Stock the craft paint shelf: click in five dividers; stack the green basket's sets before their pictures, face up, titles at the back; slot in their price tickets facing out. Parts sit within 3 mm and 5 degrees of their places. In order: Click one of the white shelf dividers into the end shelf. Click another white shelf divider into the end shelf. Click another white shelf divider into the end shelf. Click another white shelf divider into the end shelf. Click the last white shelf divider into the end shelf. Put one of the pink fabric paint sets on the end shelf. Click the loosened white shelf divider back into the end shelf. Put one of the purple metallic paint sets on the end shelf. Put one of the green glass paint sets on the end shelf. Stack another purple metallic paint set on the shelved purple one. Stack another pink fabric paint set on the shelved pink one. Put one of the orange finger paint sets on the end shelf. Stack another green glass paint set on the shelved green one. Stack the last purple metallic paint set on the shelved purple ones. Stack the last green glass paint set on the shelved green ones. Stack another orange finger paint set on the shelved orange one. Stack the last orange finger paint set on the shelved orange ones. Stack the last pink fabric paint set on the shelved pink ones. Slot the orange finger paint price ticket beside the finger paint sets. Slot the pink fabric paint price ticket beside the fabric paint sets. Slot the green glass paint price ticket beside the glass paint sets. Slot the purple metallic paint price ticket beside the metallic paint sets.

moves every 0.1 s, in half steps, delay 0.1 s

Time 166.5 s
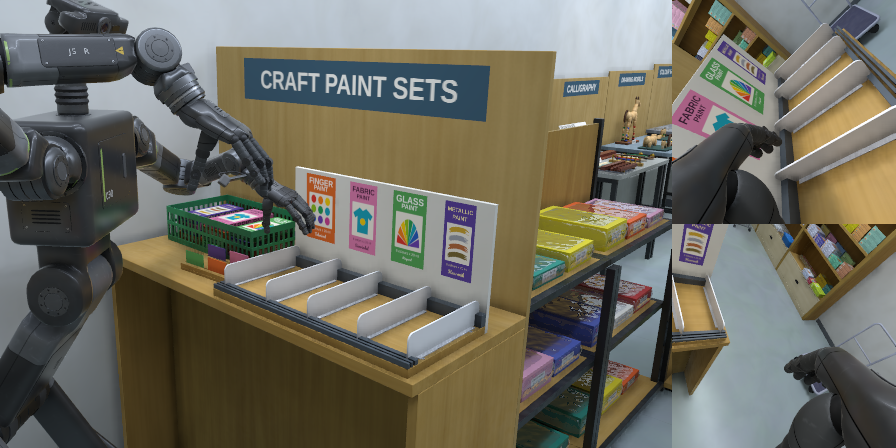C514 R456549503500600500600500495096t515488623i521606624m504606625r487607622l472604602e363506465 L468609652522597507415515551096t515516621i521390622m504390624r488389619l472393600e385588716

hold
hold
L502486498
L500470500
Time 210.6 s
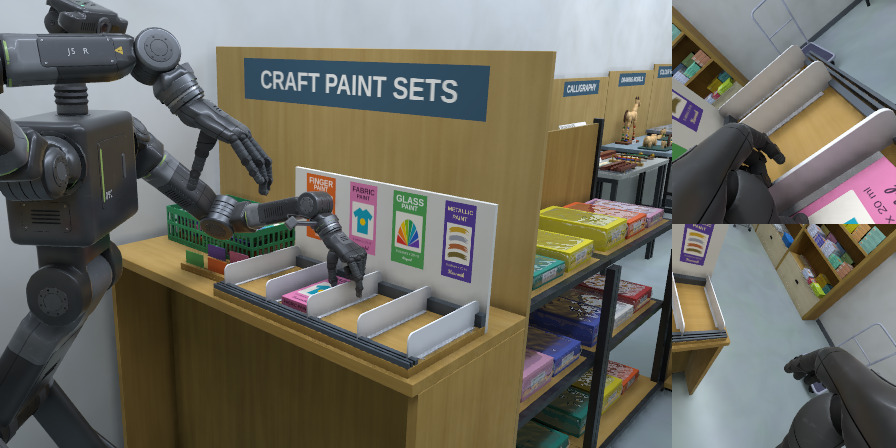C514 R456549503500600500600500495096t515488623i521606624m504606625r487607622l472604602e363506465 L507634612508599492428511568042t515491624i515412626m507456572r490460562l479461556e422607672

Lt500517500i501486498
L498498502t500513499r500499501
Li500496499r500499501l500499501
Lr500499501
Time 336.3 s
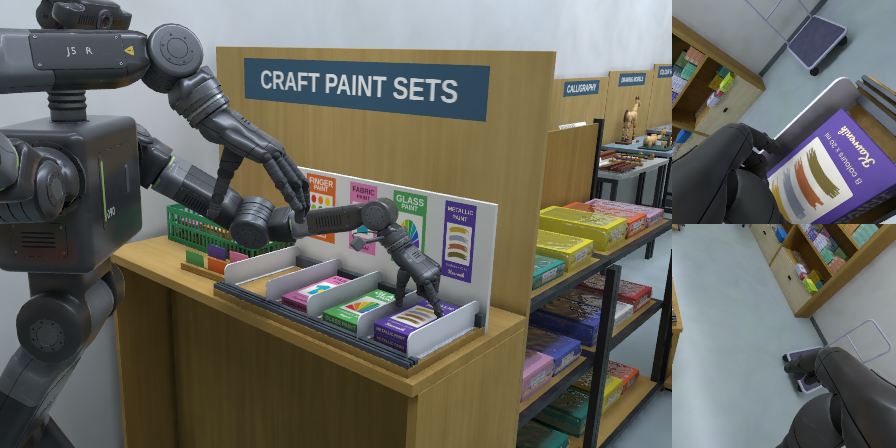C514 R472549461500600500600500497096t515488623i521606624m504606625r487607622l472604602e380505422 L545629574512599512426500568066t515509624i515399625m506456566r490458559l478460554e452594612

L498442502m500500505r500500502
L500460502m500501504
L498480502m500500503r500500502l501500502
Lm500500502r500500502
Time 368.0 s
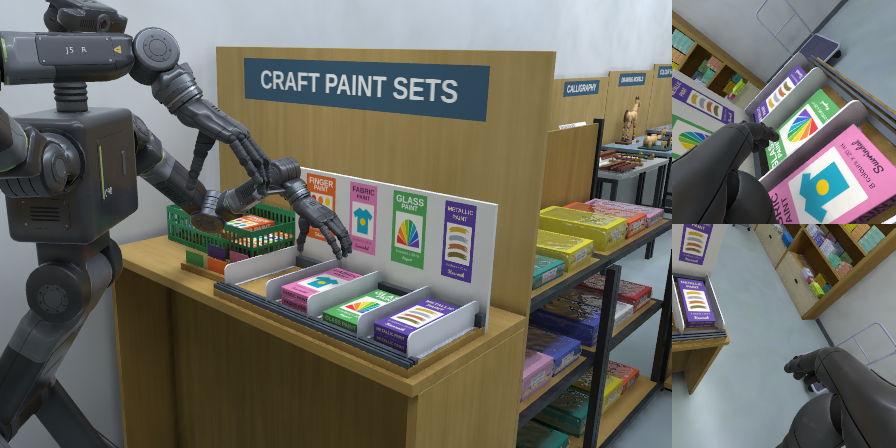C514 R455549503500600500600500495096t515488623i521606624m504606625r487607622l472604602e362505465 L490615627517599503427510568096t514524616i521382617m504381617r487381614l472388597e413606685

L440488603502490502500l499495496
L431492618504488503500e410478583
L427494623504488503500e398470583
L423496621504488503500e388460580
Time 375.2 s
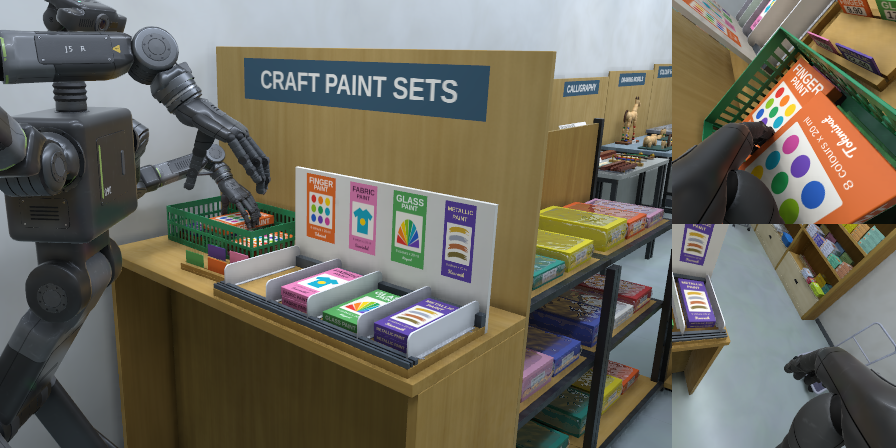C514 R455549503500600500600500495096t515488623i521606624m504606625r487607622l472604602e363504465 L421630747510599512428499569096t515518620i521386618m504387619r487388619l471391599e346593710

L502494498
L502484498
L502470498t498487503r501506502
L503448496
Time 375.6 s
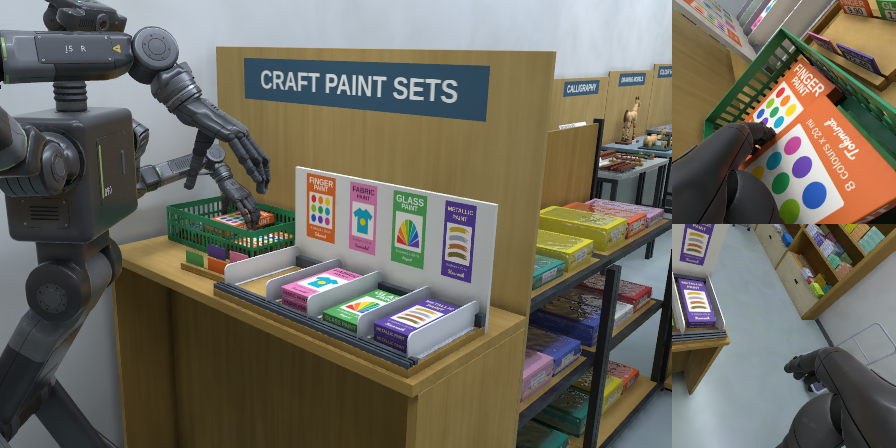C514 R455548503500600500600500495096t515488623i521606624m504606625r487607622l472604602e362504465 L421629747510599511428499569096t515518620i521387619m504387619r487388619l471391599e346593710

L501428494
L495420479
L490428458502498500500
L479454429
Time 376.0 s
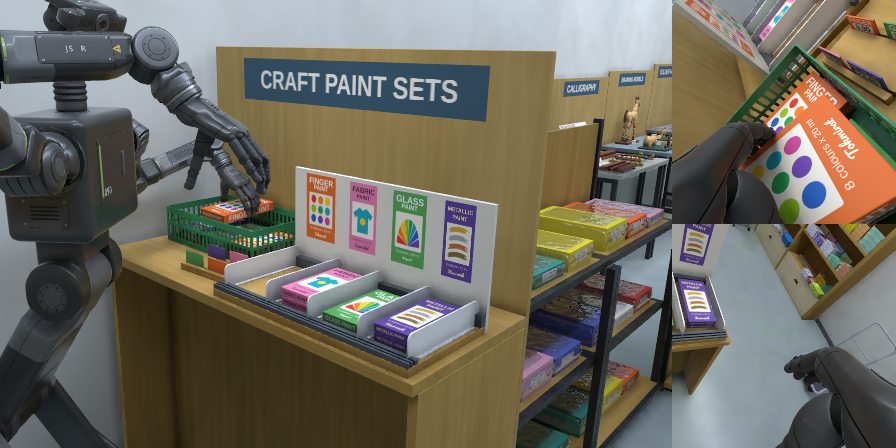C514 R455548503500600500600500495096t515488623i521606624m504606625r487607622l472604602e363504465 L421618746510599512428499569096t515517620i521387619m504387619r487388619l471391599e346590712

L471480401502496502500t497489503m501502501r501507502
L472500381502496502500
L481506370e447536444
L502502365500498500500e464528457
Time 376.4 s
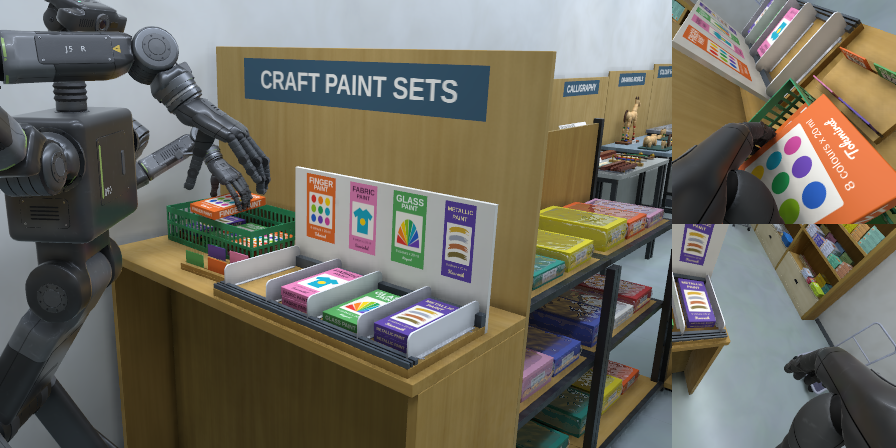C514 R455549503500600500600500495096t515488623i521606624m504606625r487607622l472604602e362504465 L416612729509599514426497567096t515517620i521387619m504387620r488388619l471391599e338595705

L522494368
L544490373496500501500
L561488377
L576494383496502501500
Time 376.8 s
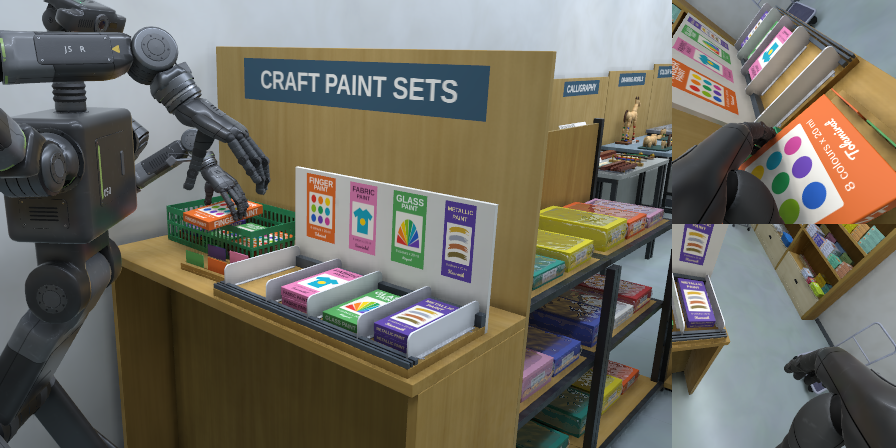C514 R455549503500600500600500495096t515488623i521606624m504606625r487607622l472604602e363504465 L418612703508599514425497566096t515517620i521387619m504387620r488388619l471391599e334600699

L586500389496502499500t498489503i499508503m500502501r500508503
L595508394
L599512398496502497500
L598514400t498490503r501506502e618480540
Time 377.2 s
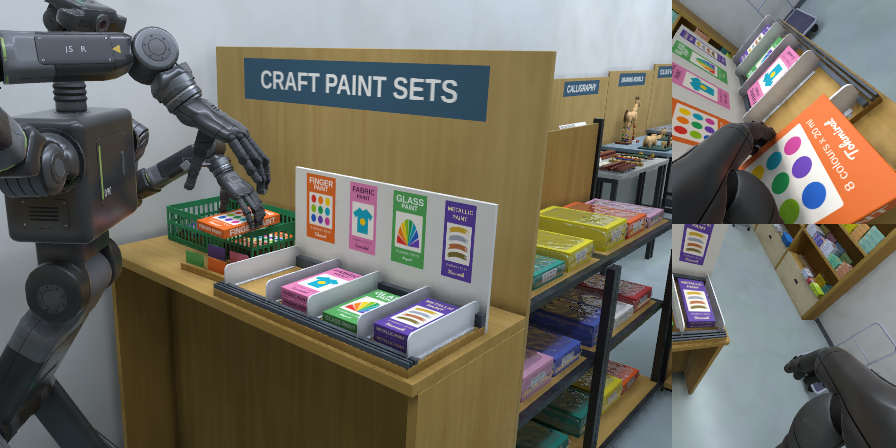C514 R455549503500600500600500495096t515488623i521606624m504606625r487607622l472604602e363504465 L434613680507599512426497567096t515517620i521387619m504387620r487388619l471391599e348598707

L598514404e628484525
L596516406498502498500e631500502
L593518410e627522475
L579520426
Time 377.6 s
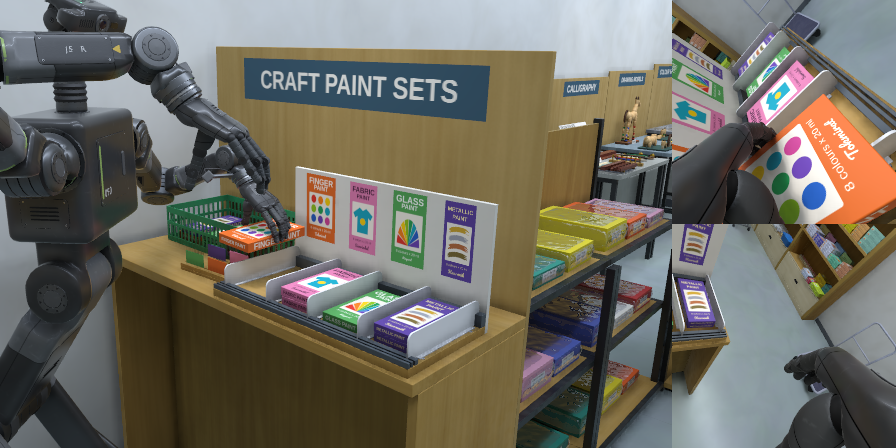C514 R455548503500600500600500495096t515488623i521606624m504606625r487607622l472604602e362504465 L453616661508599511426498568096t515518620i521387619m504387620r487388619l471391599e372595713

L560522444
L535520468498500500500
L516514486
L504506499
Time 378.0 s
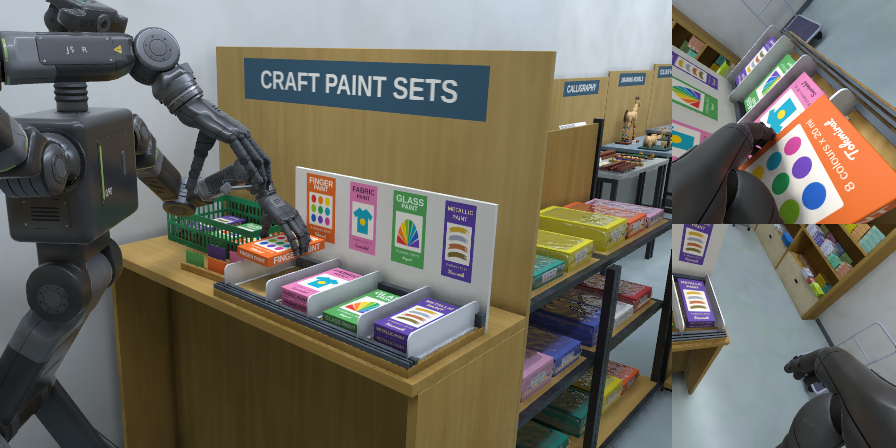C514 R456549503500600500600500495096t515488623i521606624m504606625r487607622l472604602e362505465 L465621649508599510427499568096t515518620i521387619m504387620r488388619l471391599e388601705

hold
hold
hold
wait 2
L500496502t499489503i500507502m499502500r501507502
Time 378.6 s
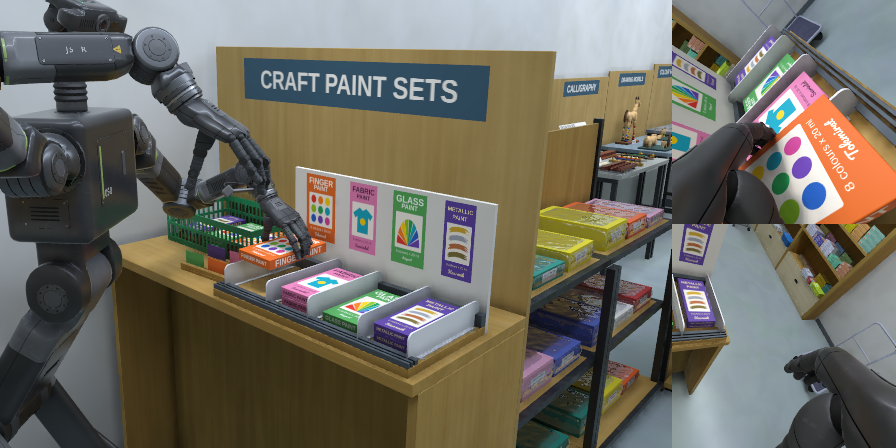C514 R455549503500600500600500495096t515488623i521606624m504606625r487607622l472604602e362505465 L465622648508599509427499568096t515518620i521387619m504387620r488388619l471391599e388602705

hold
hold
hold
L498504502498500500500
L498510502
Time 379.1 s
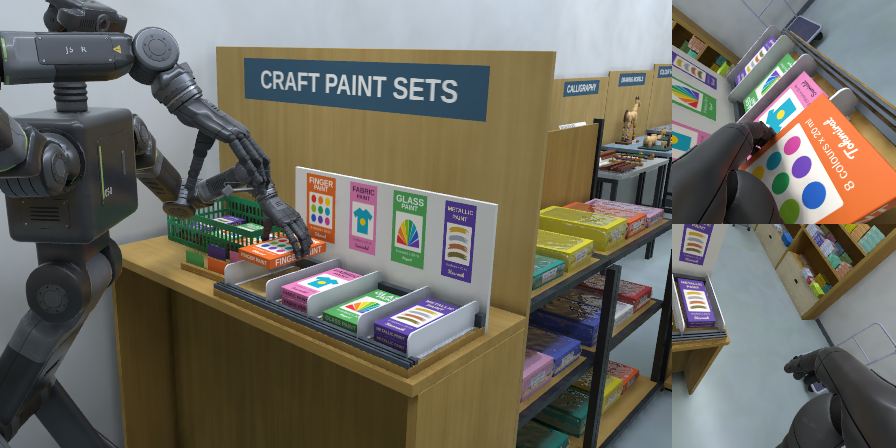C514 R455549503500600500600500495096t515488623i521606624m504606625r487607622l472604602e362505465 L465622649508599509427499568096t515518620i521387619m503387620r488388619l471391599e388602705

L498520502496500499500
L498524500
L498528500
L500526500
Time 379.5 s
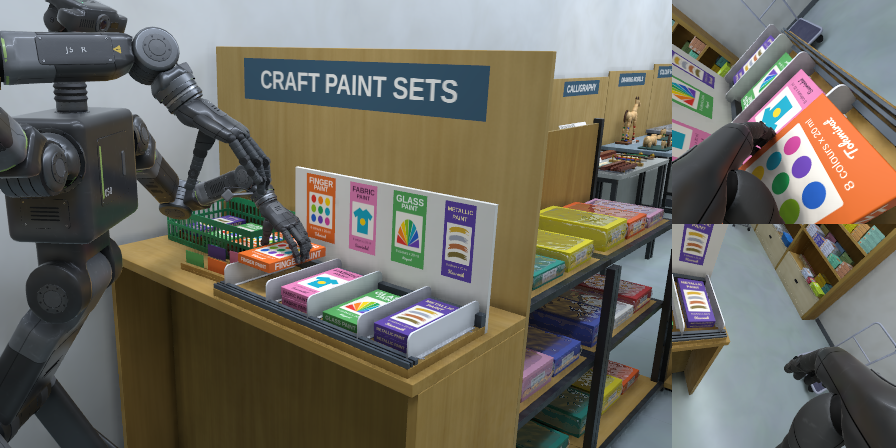C514 R455549503500600500600500495096t515488623i521606624m504606625r487607622l472604602e362505465 L465626649508599507427501568096t515518620i521387619m503387620r488388619l471391599e385603705

L502528500
L500528500
L500534500
L500538500
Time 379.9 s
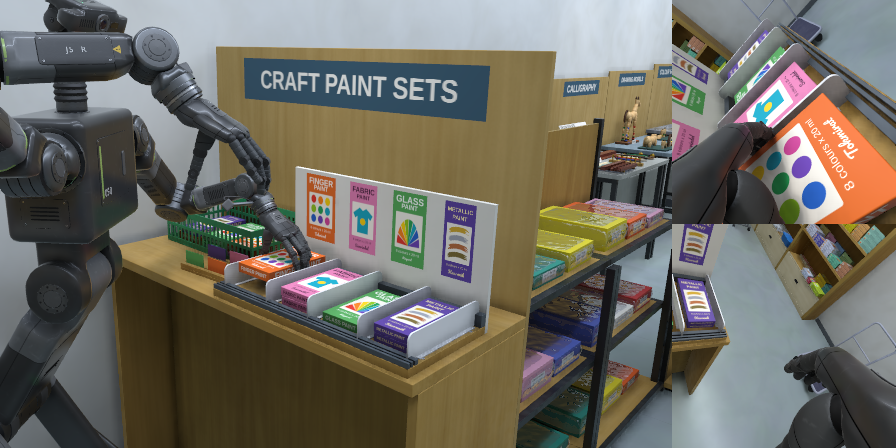C514 R455549503500600500600500495096t515488623i521606624m504606625r487607622l472604602e362505465 L465632649508599507427501568096t515518620i521387619m503387620r488388619l471391599e383604704

L500538500
L500532500
L500524500
L500510500
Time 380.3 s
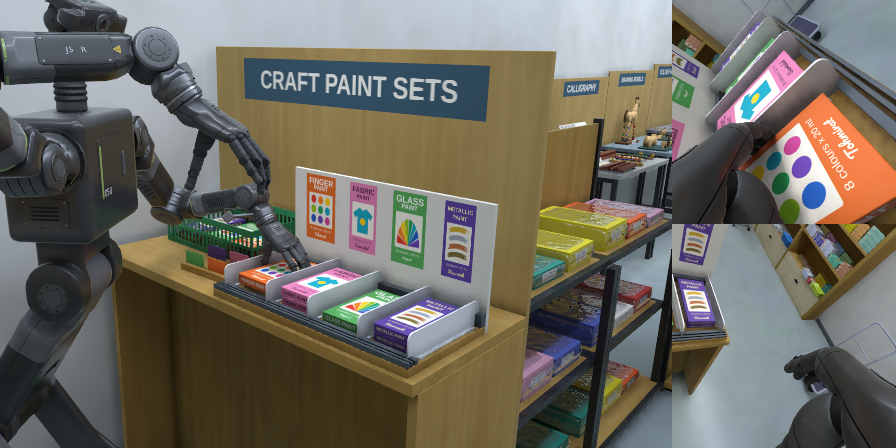C514 R455549503500600500600500495096t515488623i521606624m504606625r487607622l472604602e362505465 L465640649508599507427501568096t515518620i521387619m503387620r488388619l471391599e380606703

L500502500
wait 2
Lt499495502i500503502m500501501r500504501
Lt500501500i500500501m500500501r500500501
Lt500501499i500499499m500499499r500499499l500499499
Lt500501499i500499499m500498498r500498499l500498498
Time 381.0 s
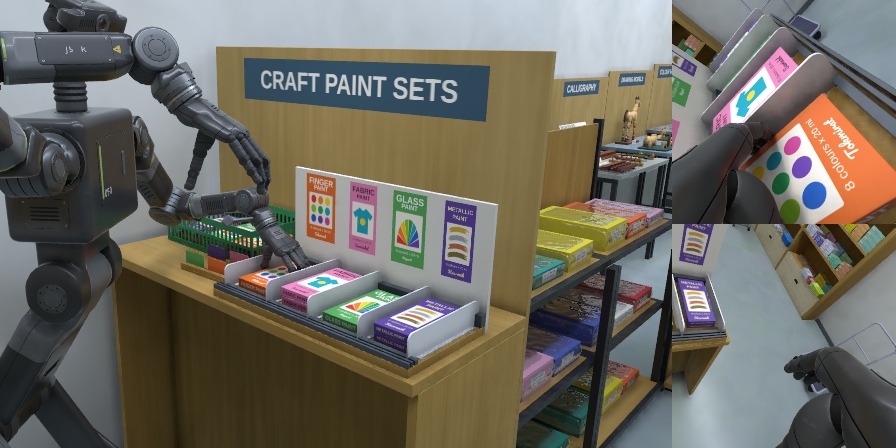C514 R455549503500600500600500495096t515488623i521606624m504606625r487607622l472604602e362505465 L465641649508599507427501568096t515520619i521385619m503387620r487387619l471391599e379607703

Li500500499
hold
hold
L502496500498502498500m500498499
L500494500
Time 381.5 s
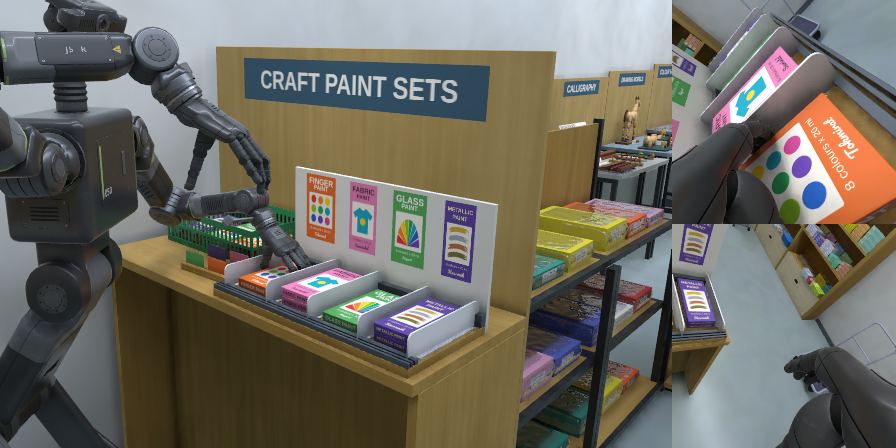C514 R455549503500600500600500495096t515488623i521606624m504606625r487607622l472604602e362505465 L465641649508599507427501568096t516520619i521385617m503386619r487386618l471389597e379607703

L500492500495500495500
L500488500493500493500t499501499
L500482502493502493500t499501499i500500499m500497498
L500476502495502493500
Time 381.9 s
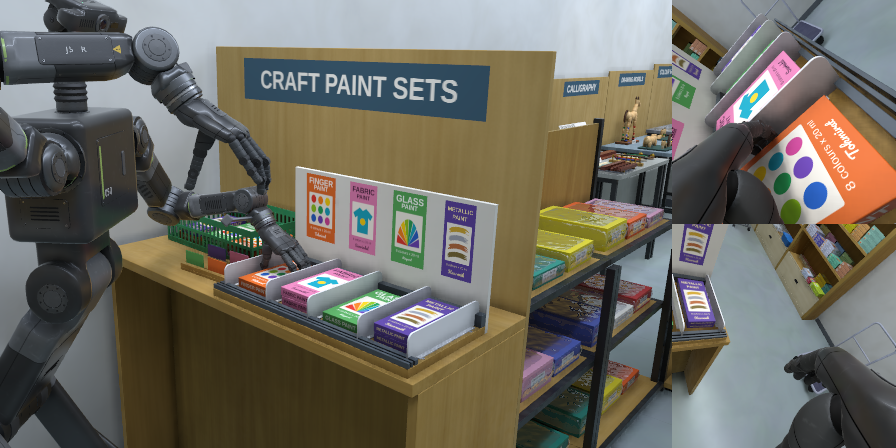C514 R455549503500600500600500495096t515488623i521606624m504606625r487607622l472604602e362505465 L465640649511599504427506568096t515520618i521385617m503386619r487386618l471389597e378606703

L498466500i500501501m500498499e497496504
L500452500i500503502
L500432500t501503499
L500420502t500502499m500502501
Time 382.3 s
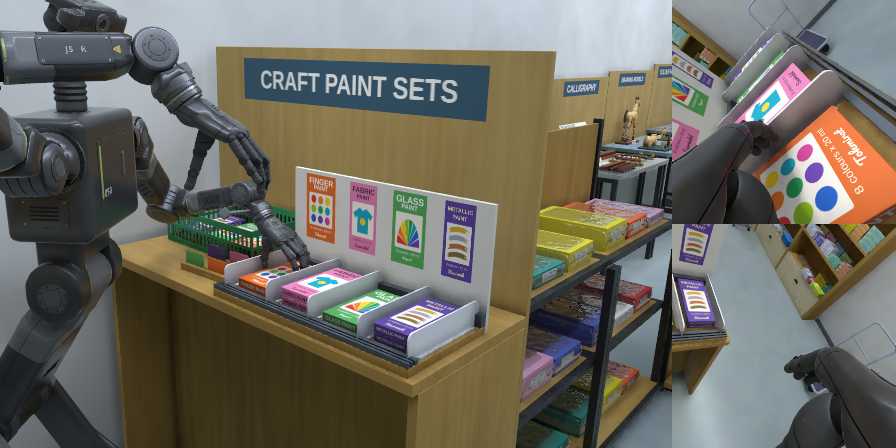C514 R455549503500600500600500495096t515488623i521606624m504606625r487607622l472604602e362504465 L465634648515599501428510569096t515520618i521386618m503384617r487386618l471389597e377605704

L500424500t500504498i500499500m500501501r500497498l500497498
L500438500t500503499i500497500m500500501r500496496
L502466500i500496499m500498500r500496497l500497498
L502486500
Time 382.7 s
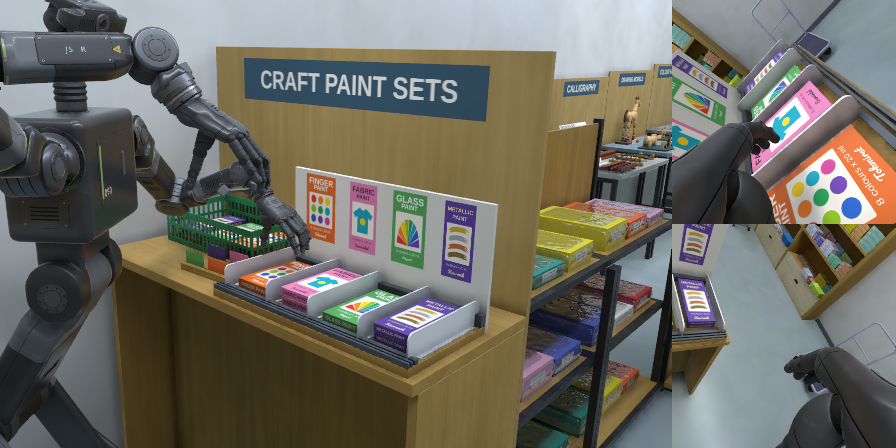C514 R455549503500600500600500495096t515488623i521606624m504606625r487607622l472604602e362504465 L464619648514599502428509569096t515523617i521386618m503384618r487384616l471386595e382601707

hold
Li500499499
Lm501499500
L499496504
L497490508
L489484525500496500500
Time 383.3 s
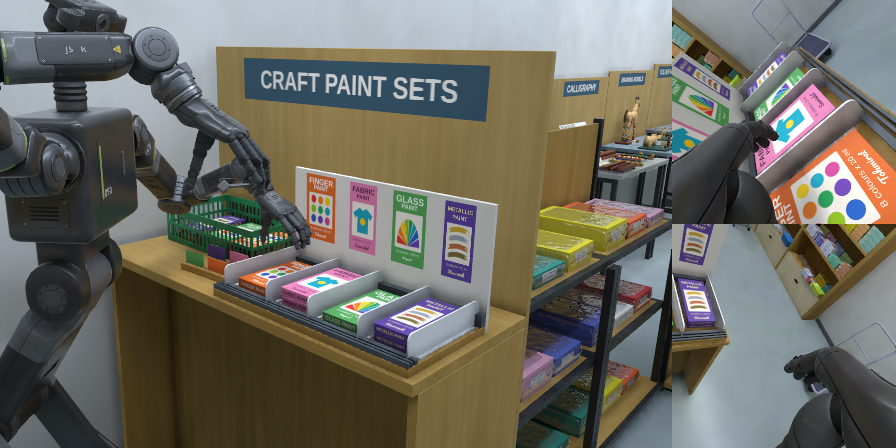C514 R455549503500600500600500495096t515488623i521606624m504606625r487607622l472604602e362505465 L465618649514599502428509569096t515524617i521383617m504382618r487381615l471385594e383600708

L479480550502494500500
L465480582502490500500e431466533
L453484607502488502500e406474526
L445492624504484503500e394490508
